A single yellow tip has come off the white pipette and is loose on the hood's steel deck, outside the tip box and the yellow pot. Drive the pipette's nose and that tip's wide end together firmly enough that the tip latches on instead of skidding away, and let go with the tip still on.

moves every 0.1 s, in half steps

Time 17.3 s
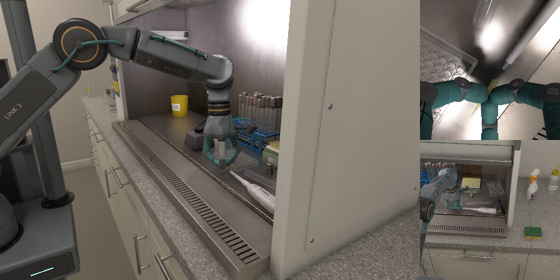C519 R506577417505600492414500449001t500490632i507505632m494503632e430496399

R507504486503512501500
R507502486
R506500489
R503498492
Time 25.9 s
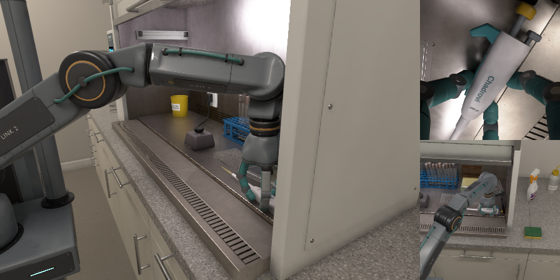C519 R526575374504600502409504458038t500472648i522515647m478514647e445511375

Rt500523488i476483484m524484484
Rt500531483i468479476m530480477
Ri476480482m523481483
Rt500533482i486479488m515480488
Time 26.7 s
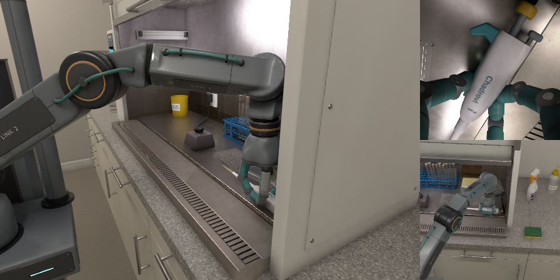C519 R526576374504600502409504458020t500474646i505512641m493512641e445511375

R496492502t500532482i495476490m507476489
R496484502i496476490m506476489
R496476506500492500500i497476491m505476490
R496468511500476500500
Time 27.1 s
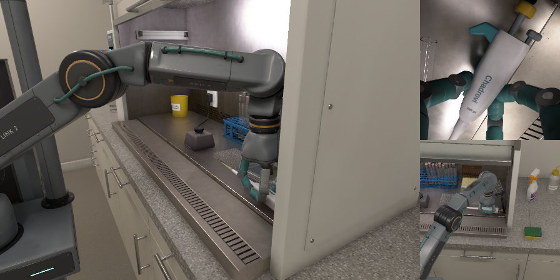C519 R526574374504600502410504456020t500473646i506512641m493511641e445511375

R492464517500456500500i498475492m503476491
R490464522500440500500i499475492m502475491
R485470526500426500500
R484480529500418500500t500534481i501475492m501475491
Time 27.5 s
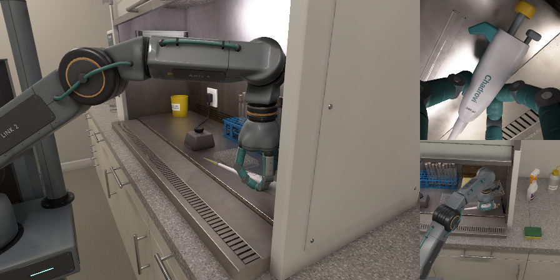C519 R525569378503600503430504429019t500472646i506511641m492510641e444510376

R483488532498408501500
R480494533498400501500
R478498538498394501500
R475498542498388501500
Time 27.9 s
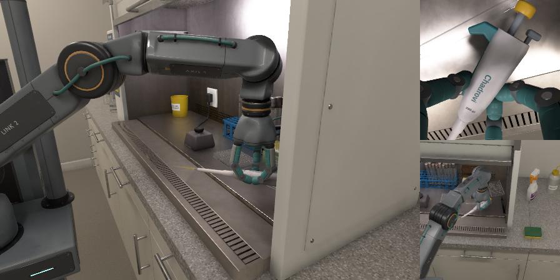C519 R522568384501600502477503403019t500472646i506511641m492510641e443507379

R475498546496384500500
R476498548496382500500t500535480i502475493m501476492
R476496550496380500500
R480496548497378499500
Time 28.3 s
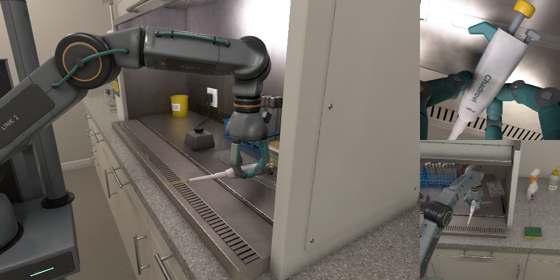C519 R518568391500600500542500409019t500472646i506511642m493510642e440504383

R485498546500378500500
R490496542502380499500
R495498537502382499500
R499500531500386500500
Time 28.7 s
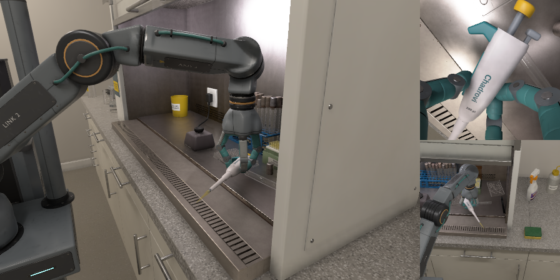C519 R517568398500600500589500454019t500472646i506511642m493510642e438502387

R502506523500390500500
R504512514500396500500
R506516504500404500500
R507520497500412500500
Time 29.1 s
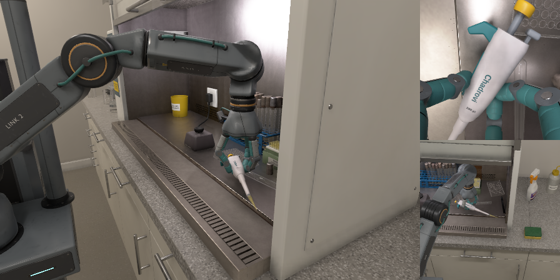C519 R517570400500600500599500510019t500472646i507511642m493510642e439504388

R508520492500420500500
R506518489500430500500t500536479i503475493m500476492
R507514486500446500500
R508514483
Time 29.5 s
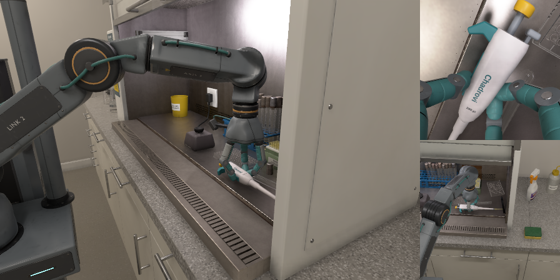C519 R519573399500600500589500546019t500472646i507511642m493510642e441506388

R508514483
R506516484
R502512490
hold
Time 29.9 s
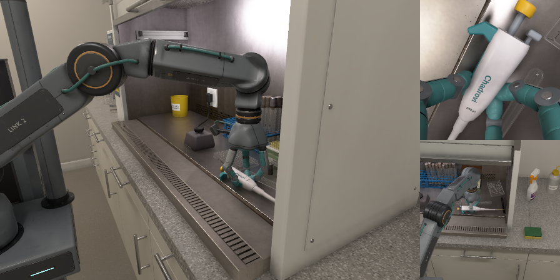C519 R520576397500600500587500549019t500472646i507511642m492510642e442507387

R498502496
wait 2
R500500496
R501500493
R503500492
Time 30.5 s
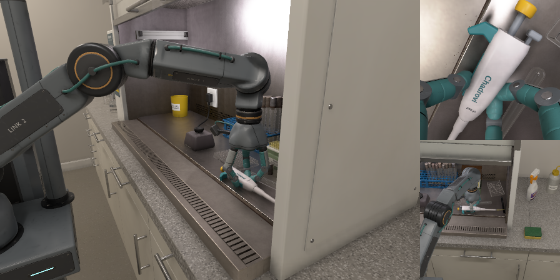C519 R520576396500600500587500549019t500472646i507511642m492510642e442508387

R503500492
R503500492500498500500
hold
R502500490
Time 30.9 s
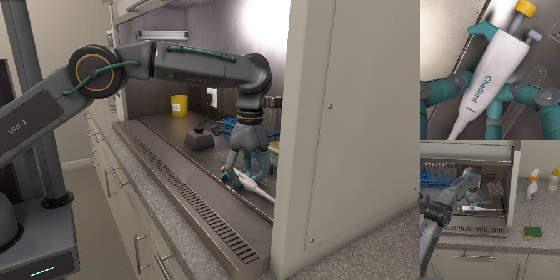C519 R521576396499600500587501549019t500472646i507511642m493510642e443509386

R504500489499498498500
R505500487
R506500484
R506500484
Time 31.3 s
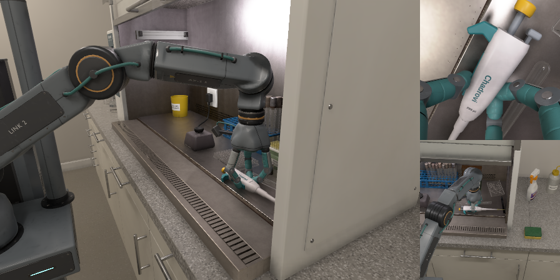C519 R521576395500600500587500550019t500472646i507511642m493510642e443509386

R506500484
hold
hold
hold
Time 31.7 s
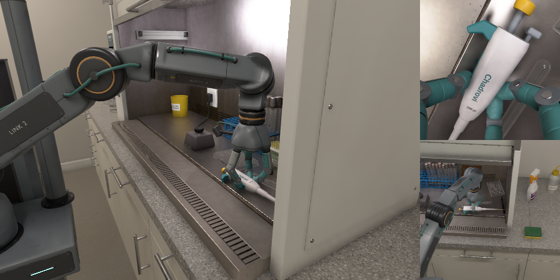C519 R522576394499600500587500549019t500472646i508510642m493510642e444510386

R498496496
R492490508499500498500
R484480523499506498500
R477470537500516500500
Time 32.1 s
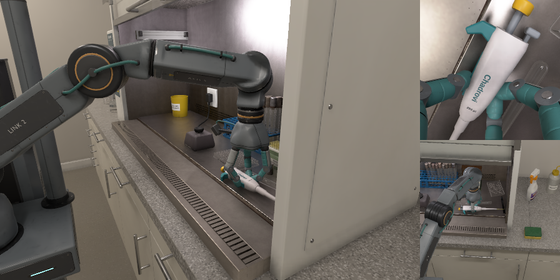C519 R520575396500600500588500548019t500472646i507510642m493510642e443508386

R477468537500534500500t500533484i482483483m518484483
R482472528500552500500
R485476515500570500500
R486478508500582500500
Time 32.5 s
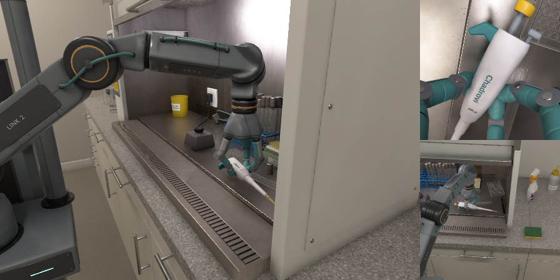C519 R518570400500600500598500521020t500473646i506512641m495512641e440505388

R488480499500594500500
R490484491500604500500
R492488482500612500500
R494492472500620500500
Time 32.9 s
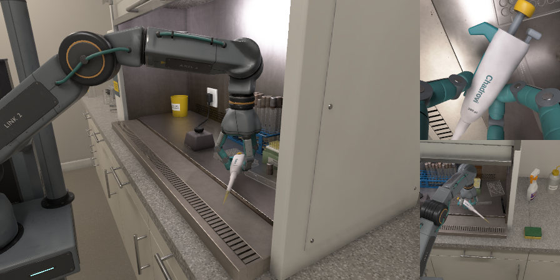C519 R516568399500600500593500464020t500473646i506512641m495512641e438503388

R499494463500624500500
R504496459500628500500
R508498455502630499500
R513498450503632501500
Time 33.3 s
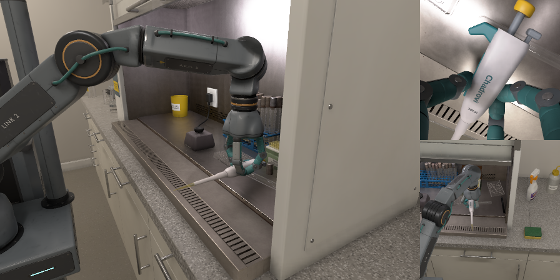C519 R517568393500600500547500412020t500473646i506512641m495512641e439503385

R517498449504630500500
R521498449504628500500
R519498454504626500500
R519498459504622498500
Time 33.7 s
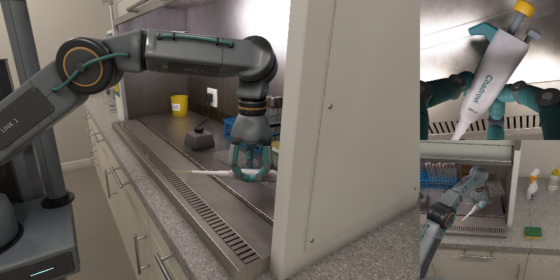C519 R521568385501600503478503402020t500473646i506512641m495512641e441506381

R517498464502614499500
R514500467502608499500
R512510468502598499500
R508518470501588497500
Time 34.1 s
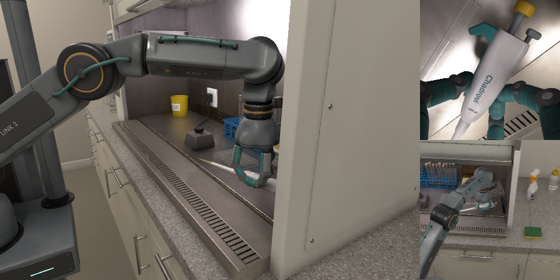C519 R524569380503600503427504431020t500473646i506512641m495512641e443508378

R506528475499572498500
R504532480499556498500
R502528486500536500500
R500522491
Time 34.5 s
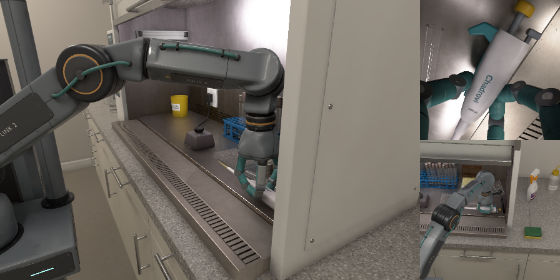C519 R525574377504600502410504456020t500473646i506512641m495512641e443509376

R498512496
hold
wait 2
R497498499t500531484i483483483m516484484
Rt500522490i491488491m509488491
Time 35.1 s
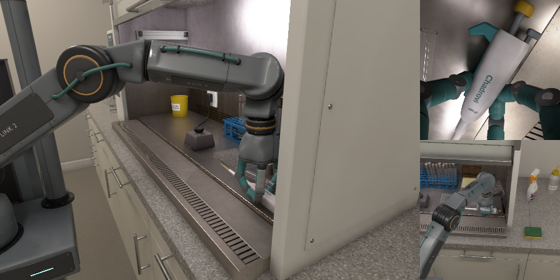C519 R525576377504600502410504458020t500474646i506512641m495512641e444509376

Rt500504497i509498501m491499501
Rt500491500i523506505m477506505
Rt500489501i526508506m474508506
Rt500490501i526507505m474507505
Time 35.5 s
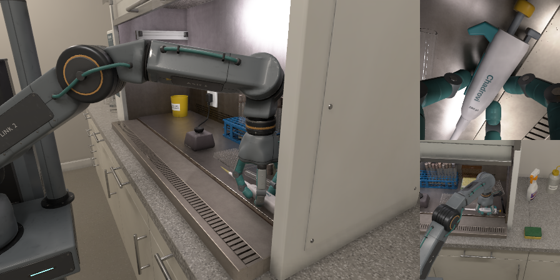C519 R525576376504600502410504458043t500467646i523516645m478516645e444509376

Rt500496501i512503502m489503502
Ri503499500m497499500
Rt500501500i498499500m502499500
R498490501m502499500
